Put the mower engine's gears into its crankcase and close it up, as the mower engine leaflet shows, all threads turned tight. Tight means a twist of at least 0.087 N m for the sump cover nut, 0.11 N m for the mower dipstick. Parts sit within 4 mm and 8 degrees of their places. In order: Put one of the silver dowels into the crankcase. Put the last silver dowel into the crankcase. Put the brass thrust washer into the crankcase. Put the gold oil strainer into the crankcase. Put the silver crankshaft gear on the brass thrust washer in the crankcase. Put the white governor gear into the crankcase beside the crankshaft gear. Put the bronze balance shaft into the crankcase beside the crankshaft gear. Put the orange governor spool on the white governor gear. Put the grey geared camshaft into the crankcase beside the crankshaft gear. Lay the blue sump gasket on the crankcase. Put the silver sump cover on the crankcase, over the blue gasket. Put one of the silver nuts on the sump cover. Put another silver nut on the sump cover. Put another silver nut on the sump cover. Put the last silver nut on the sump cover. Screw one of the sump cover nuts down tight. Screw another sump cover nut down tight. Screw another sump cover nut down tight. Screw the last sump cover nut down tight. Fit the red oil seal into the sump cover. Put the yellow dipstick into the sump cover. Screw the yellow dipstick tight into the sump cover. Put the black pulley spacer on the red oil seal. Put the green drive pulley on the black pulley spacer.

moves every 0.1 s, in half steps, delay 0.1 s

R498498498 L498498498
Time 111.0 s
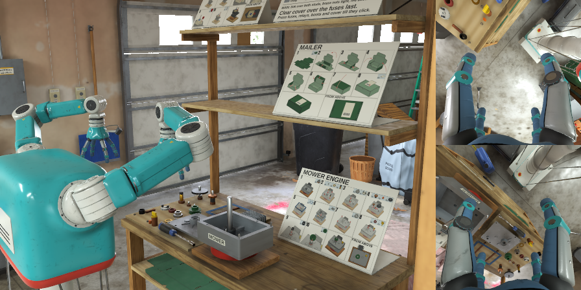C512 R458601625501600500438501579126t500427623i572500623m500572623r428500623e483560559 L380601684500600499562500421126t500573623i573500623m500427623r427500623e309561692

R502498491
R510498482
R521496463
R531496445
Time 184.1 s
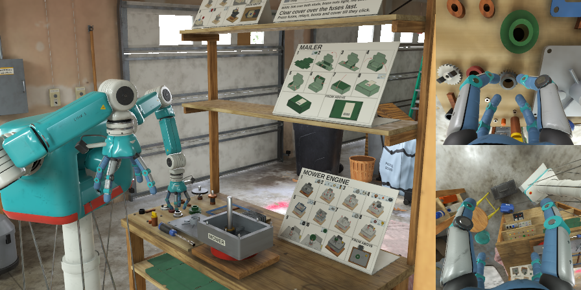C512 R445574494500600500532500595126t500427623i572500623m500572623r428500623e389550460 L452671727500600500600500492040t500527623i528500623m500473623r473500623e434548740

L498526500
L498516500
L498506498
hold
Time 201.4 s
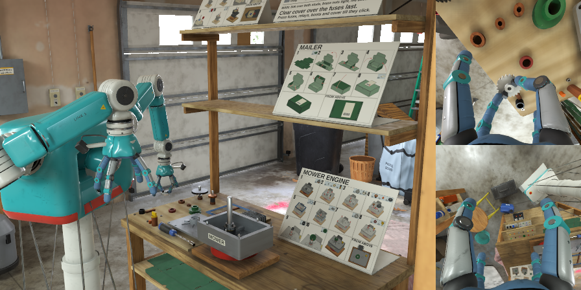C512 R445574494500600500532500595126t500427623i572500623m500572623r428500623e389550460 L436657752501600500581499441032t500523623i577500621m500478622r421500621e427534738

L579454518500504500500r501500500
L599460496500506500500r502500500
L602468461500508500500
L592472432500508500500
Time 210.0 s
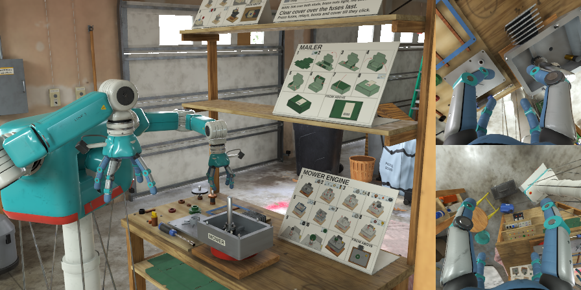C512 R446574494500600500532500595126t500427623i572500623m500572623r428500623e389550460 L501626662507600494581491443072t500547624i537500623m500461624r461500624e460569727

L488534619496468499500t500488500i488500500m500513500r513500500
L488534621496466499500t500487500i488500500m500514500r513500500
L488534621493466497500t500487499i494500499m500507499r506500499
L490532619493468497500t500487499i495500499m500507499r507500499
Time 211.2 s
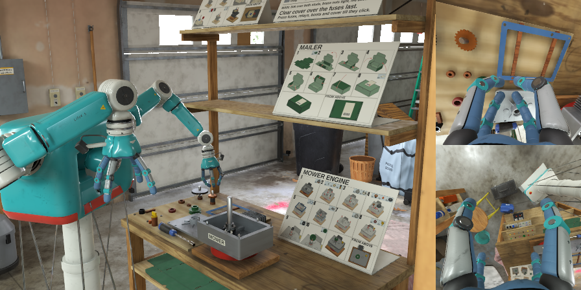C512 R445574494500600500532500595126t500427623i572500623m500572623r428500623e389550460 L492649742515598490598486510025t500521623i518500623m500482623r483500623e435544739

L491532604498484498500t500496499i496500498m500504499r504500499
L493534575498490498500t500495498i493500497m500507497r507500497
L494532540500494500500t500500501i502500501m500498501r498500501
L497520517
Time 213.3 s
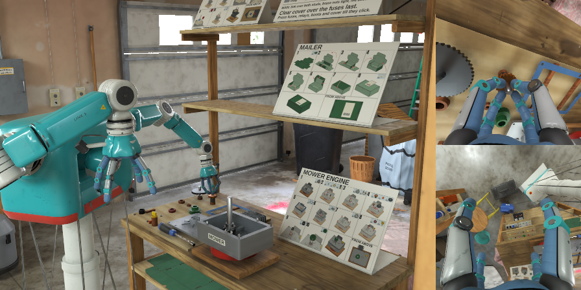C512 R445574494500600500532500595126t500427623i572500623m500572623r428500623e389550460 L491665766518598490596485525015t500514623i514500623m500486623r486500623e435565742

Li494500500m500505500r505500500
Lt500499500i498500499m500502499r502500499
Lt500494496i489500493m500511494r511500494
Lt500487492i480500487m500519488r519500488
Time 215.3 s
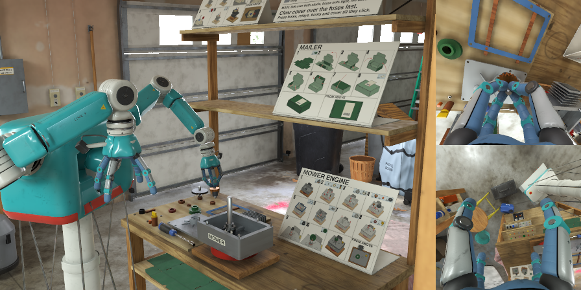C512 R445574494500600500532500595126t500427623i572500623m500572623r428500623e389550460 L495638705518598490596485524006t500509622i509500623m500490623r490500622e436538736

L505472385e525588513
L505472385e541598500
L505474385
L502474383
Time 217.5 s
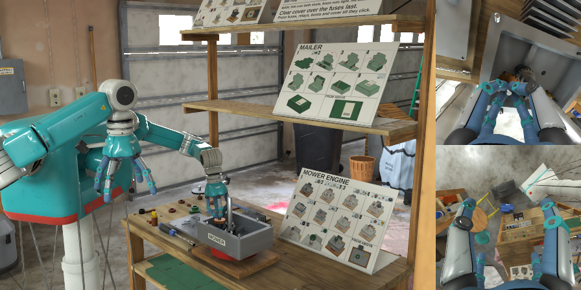C512 R446574494500600500532500595126t500427623i572500623m500572623r428500623e389550460 L499647637510599492597492523006t500509622i509500623m500490623r490500622e469594709

L498510500
L496510501500500500500
L498510500
L500508500t500486491m499523484
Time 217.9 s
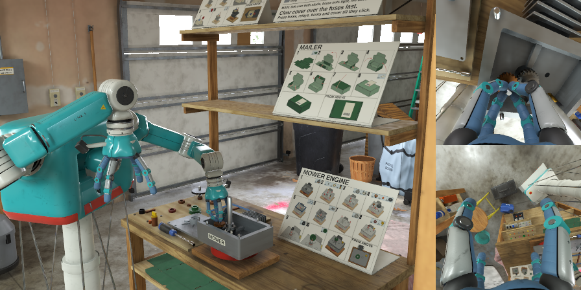C512 R445574494500600500532500595126t500427623i572500623m500572623r428500623e389550460 L499650637510599492597492523006t500509622i509500623m500490623r490500622e468596708

hold
hold
L498500502t500489494i483500489m500518489r517500490
Lt500496498i494500497m500506497r506500497
Lt500501500i501500500m500499500r499500500
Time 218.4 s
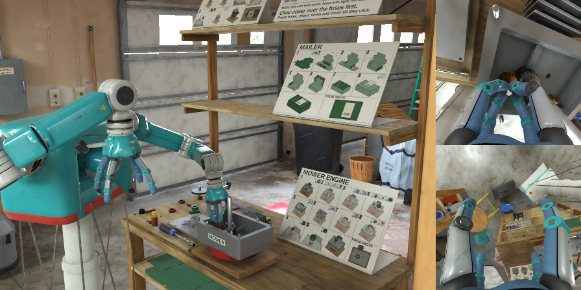C512 R445574494500600500532500595126t500427623i572500623m500572623r428500623e389550460 L499651637510599492597492523006t500510622i510500623m500490623r490500623e468596708

Lt500502500i502500500m500498500r498500500
Lt500503500i503500500m500497500r497500500
Lt500503500i504500500m500497500r497500500
L498498500t500503500i503500500m500497500
Lt500501500
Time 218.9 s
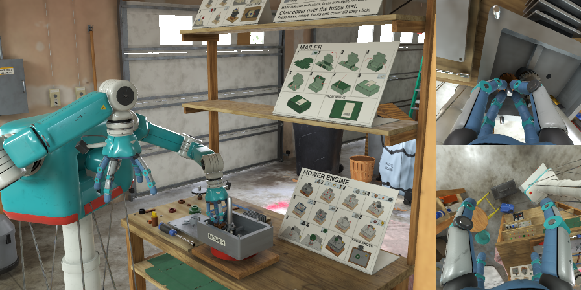C512 R445574494500600500532500595126t500427623i572500623m500572623r428500623e389550460 L499652637510599492597492523013t500513622i513500623m500487623r486500623e468596708

Lt500501500i503500500m500498500r498500500
Lt500502500
L498492500
L498466500m500499500
L500440508
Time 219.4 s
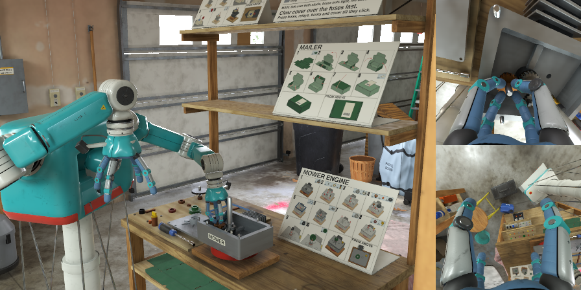C512 R445574494500600500532500595126t500427623i572500623m500572623r428500623e389550460 L499651637510599492597492523018t500516622i516500623m500484623r484500623e468596708

L496442542502506500500
L490460580502512502500
L485486607502518502500
L486506619502522500500
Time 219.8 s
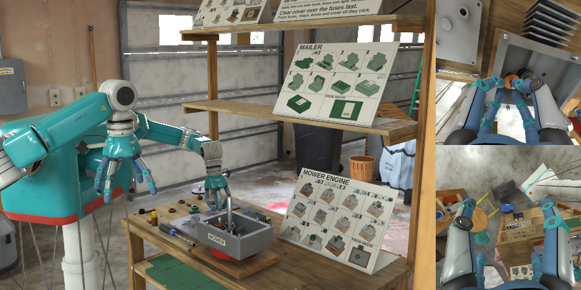C512 R446574494500600500532500595126t500427623i572500623m500572623r428500623e389550460 L499641645509599493598492518019t500516622i517500623m500484623r484500623e466588716

L486514621504524499500e431428580
L486514621504526499500
L480514621504528501500
L474514620504530501500
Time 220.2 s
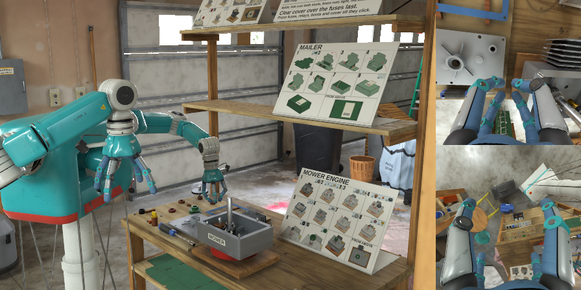C512 R445574494500600500532500595126t500427623i572500623m500572623r428500623e389550460 L495643672509599493600491500019t500516622i517500623m500484623r484500623e451573733

L467514619504532499500
L460514614504532499500
L454514612504534501500
L447514609504536501500
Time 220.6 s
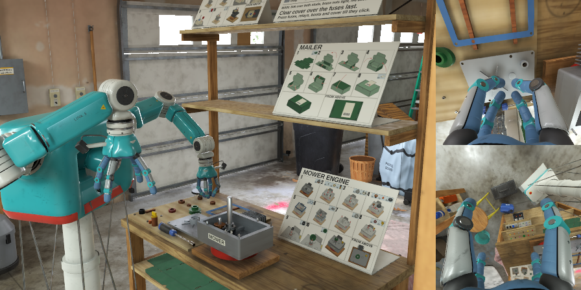C512 R445574494500600500532500595126t500427623i572500623m500572623r428500623e389550460 L487647698507600495597492477019t500516622i517500623m500484623r484500623e438552739

L442514606504536499500
L438514605504538499500
L433514604502538502500
L431514600502538502500
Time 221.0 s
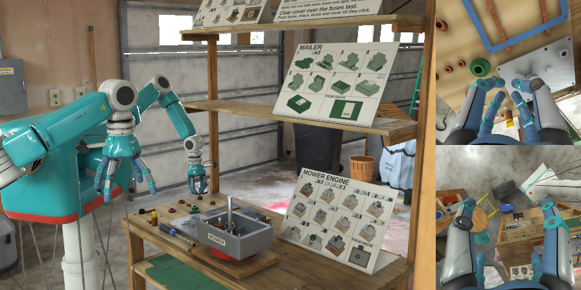C512 R445574494500600500532500595126t500427623i572500623m500572623r428500623e389550460 L474650722506600496587493451019t500516622i517500623m500484623r484500623e435535736

L431514592504536499500
L434512585504536499500
L433510581502534502500
L430512578502532502500
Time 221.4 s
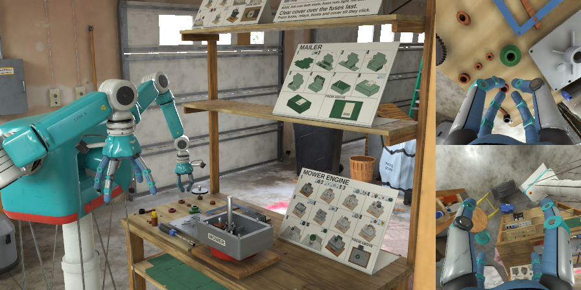C512 R445574494500600500532500595126t500427623i572500623m500572623r428500623e389550460 L459653742504600498571495430019t500516622i517500623m500484623r484500623e432532735

L427514572502532502500
L421514563502532502500
L415514552502532502500
L409516515502532502500
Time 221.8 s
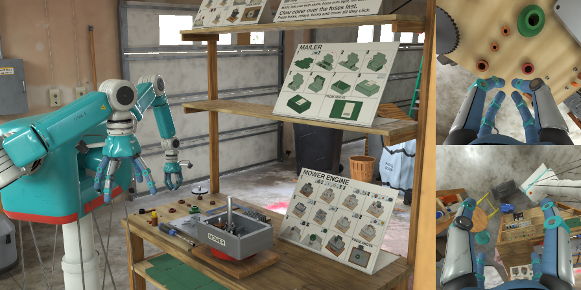C512 R445574494500600500532500595126t500427623i572500623m500572623r428500623e389550460 L443656757503600498553497415019t500516622i517500623m500484623r484500623e427535738

L410514468502532502500
L433508424502532502500
L461502392502532502500
L482498381502530502500
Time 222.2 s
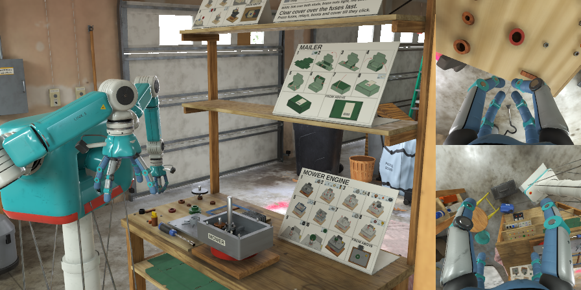C512 R445574494500600500532500595126t500427623i572500623m500572623r428500623e389550460 L426659752501600500531499405019t500516622i517500623m500484623r484500623e422535739

L492498381500526502500
L494498381500524502500
L491498379500522502500
L493514395500516500500
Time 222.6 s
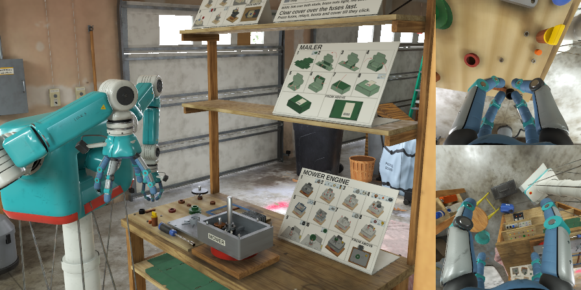C512 R445574494500600500532500595126t500427623i572500623m500572623r428500623e389550460 L424660725500600501511501401019t500516622i517500623m500484623r484500623e427535738

L496534419500512500500
L499546453
L499548484
L498530498
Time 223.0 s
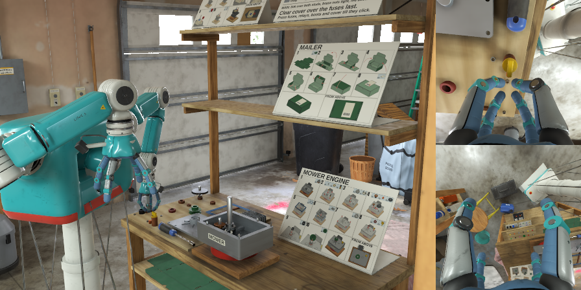C512 R445574494500600500532500595126t500427623i572500623m500572623r428500623e389550460 L423666707499600501501501400019t500516622i517500623m500484623r484500623e433549741

L498510500
hold
hold
L500514500t500502500i502500500m500498500r498500500
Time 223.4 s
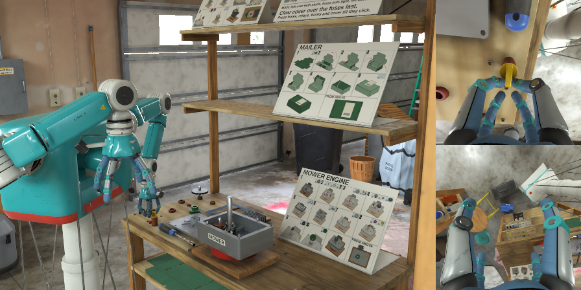C512 R445574494500600500532500595126t500427623i572500623m500572623r428500623e389550460 L423671707499600501501501400019t500516622i517500623m500484623r484500623e435554741

L500528500500502502500
L500532502r498500500
L500526502
L498514500
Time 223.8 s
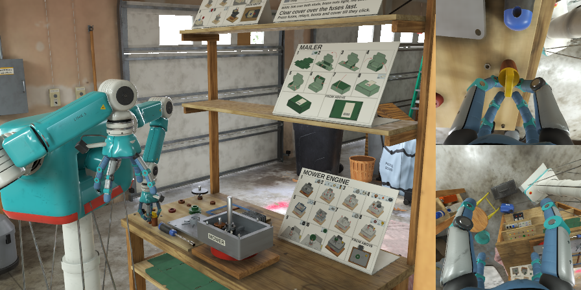C512 R445574494500600500532500595126t500427623i572500623m500572623r428500623e389550460 L423676707499600501501501400022t500518622i518500623m500482623r482500623e436559741

hold
hold
hold
L500498500t500496500i495500500m500504500r504500500
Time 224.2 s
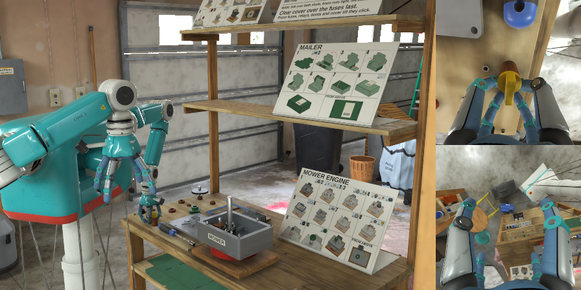C512 R445574494500600500532500595126t500427623i572500623m500572623r428500623e389550460 L423678707499600501501501400023t500518622i518500623m500482623r482500623e437561741

hold
Lm500505500r505500500
Lt500496501i495500500m500505500r505500500
Li495500500m500505500r505500500
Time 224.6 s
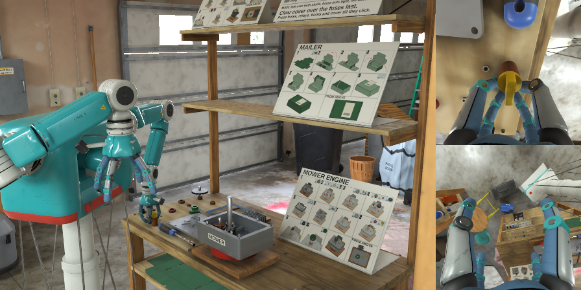C512 R445574494500600500532500595126t500427623i572500623m500572623r428500623e389550460 L423678707499600501501501400016t500515623i515500623m500485623r485500623e437561741

Lt500496500i495500500m500505500r505500500
Lt500495500i495500500m500505500r505500500
Lt500497499i496500498m500504498r504500498
Lt500494497i491500495m500509495r509500495
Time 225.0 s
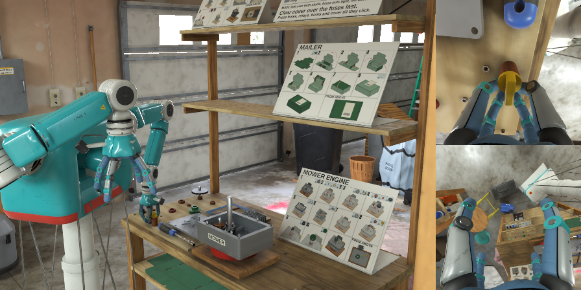C512 R445574494500600500532500595126t500427623i572500623m500572623r428500623e389550460 L423678707499600501501501400010t500512624i512500624m500488624r488500624e437561741

Lt500494496i490500494m500509494r509500494
L500482500i491500495
L500450500t500495497
L499428515m500508496r508500496
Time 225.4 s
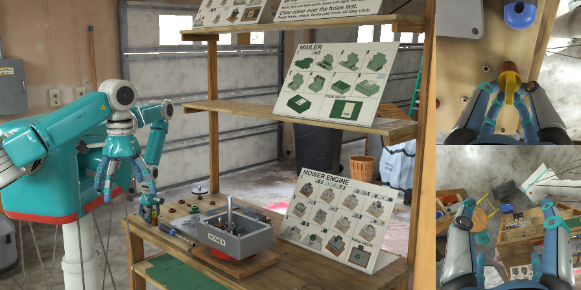C512 R445574494500600500532500595126t500427623i572500623m500572623r428500623e389550460 L423676707499600501501501400008t500511623i511500623m500489623r489500623e436560741

L499420537
L502438569
L503470602498498500500
L505490622
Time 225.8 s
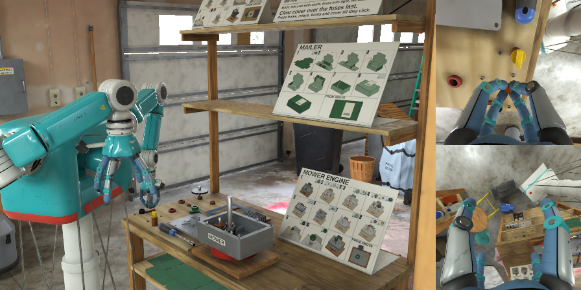C512 R445574494500600500532500595126t500427623i572500623m500572623r428500623e389550460 L424662715499600501501501400008t500511623i511500623m500489623r489500623e429540739

L506496627500498500500
L506498617
L506496601500498500500
L510494590
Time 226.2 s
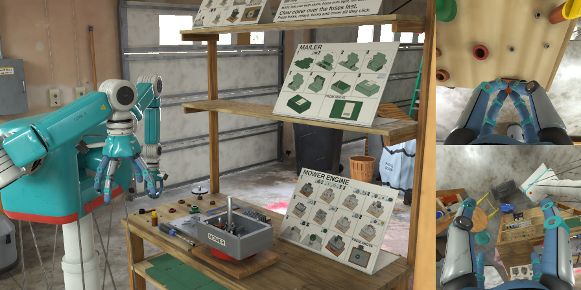C512 R445574494500600500532500595126t500427623i572500623m500572623r428500623e389550460 L424660742499600501502501400008t500511623i511500623m500489623r489500623e426534738

L533486581500498500500e491506504
L564476571502498500500
L581470534502496500500
L585468485
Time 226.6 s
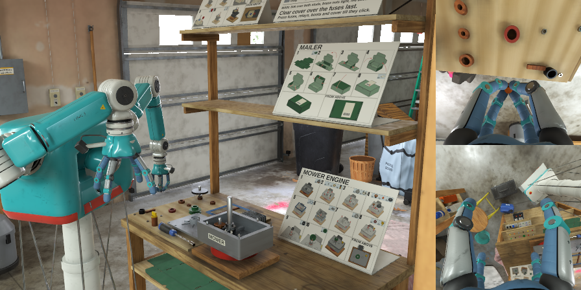C512 R445574494500600500532500595126t500427623i572500623m500572623r428500623e389550460 L432657760499600501503501400008t500511623i511500623m500489623r489500623e424535739

L584468452500498500500
L586466433
L588466421500496500500
L586468413
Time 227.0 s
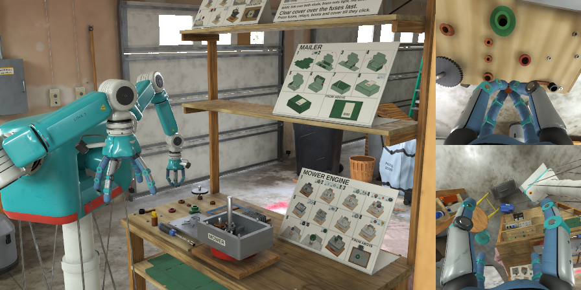C512 R445574494501600500532500595126t500427623i572500623m500572623r428500623e389550460 L451651752499600500505500400008t500511623i511500623m500489623r489500623e428531736

L581468410500496500500
L577468407
L574468405500496498500
L570468402500496498500
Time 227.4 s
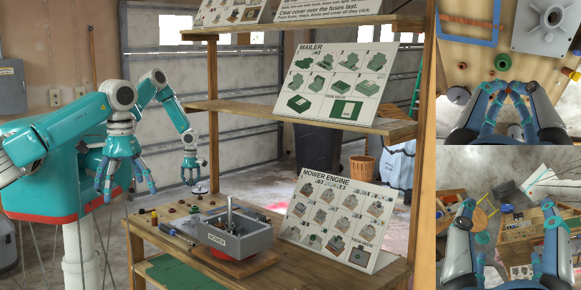C512 R445574494500600500532500595126t500427623i572500623m500572623r428500623e389550460 L469644733498600500507501400008t500511623i511500623m500489623r489500623e431530734

L567468398500496500500
L563466397500496500500
L556466395500496500500
L549468392500496500500
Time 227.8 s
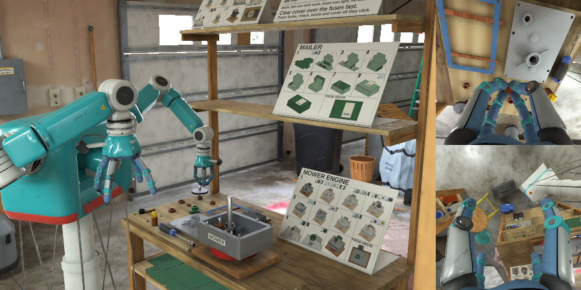C512 R445574494500600500532500595126t500427623i572500623m500572623r428500623e389550460 L485638711498600500510501401008t500511623i511500623m500489623r489500623e435539737

L545468391e556578493
L540466388500496498500e565574478
L535466384e572572465
L527468382500498500500e579568449
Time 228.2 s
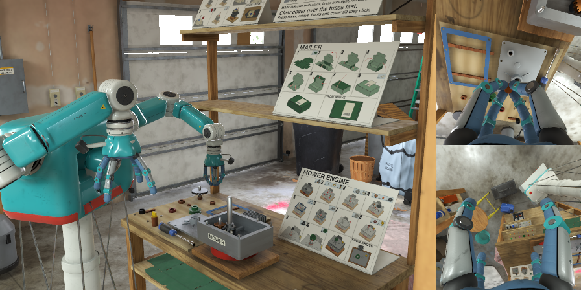C512 R445574494501600500532500595126t500427623i572500623m500572623r428500623e389550460 L496631687499600500513500401008t500511623i511500623m500489623r489500623e447556735

L519468384500498500500
L514468381500496500500
L510468380
L508468380498498498500
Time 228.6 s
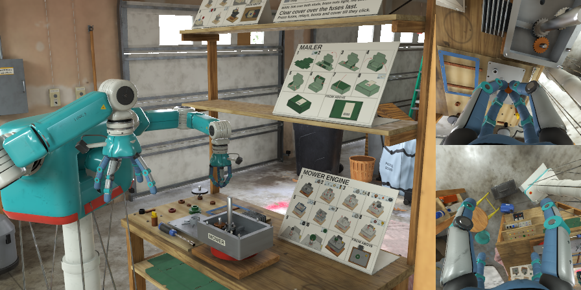C512 R445574494500600500532500595126t500427623i572500623m500572623r428500623e389550460 L502625660499600500515501401008t500511623i511500623m500489623r489500623e465569722

L506472380498498498500
L506476378500498500500
L506496389500498500500
L505538405498498498500
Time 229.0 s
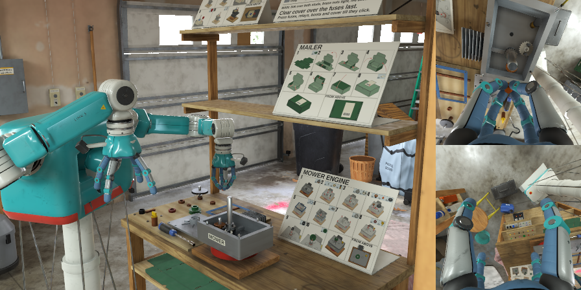C512 R445574494500600499532500595126t500427623i572500623m500572623r428500623e389550460 L504619634499600500517500401008t500511623i511500623m500489623r489500623e480574701

L503578434498498498500
L500598469i491500494m500507496
L498594492500498500500
L496574501
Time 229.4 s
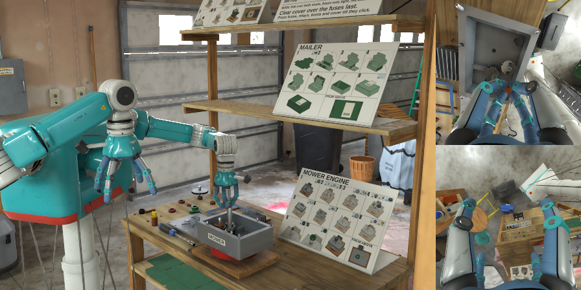C512 R446574494500600500532500595126t500427623i572500623m500572623r428500623e389550460 L506634619499600500518500402008t500511623i511500623m500489623r489500623e483583687

L496546503
L498520502
hold
hold
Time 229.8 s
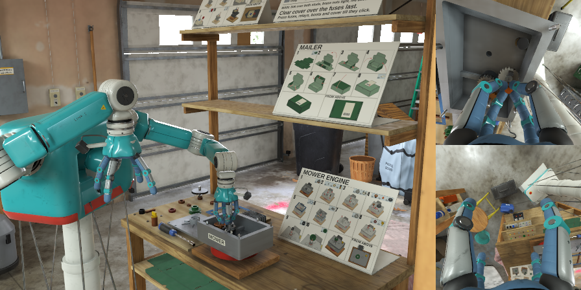C512 R445574494500600500532500595126t500427623i572500623m500572623r428500623e389550460 L505645619499600500519500402008t500511623i511500622m500489622r489500623e482588687

hold
hold
L496508501497500495500
L496516499496500491500i492499496m500507497
L496514499497500495500
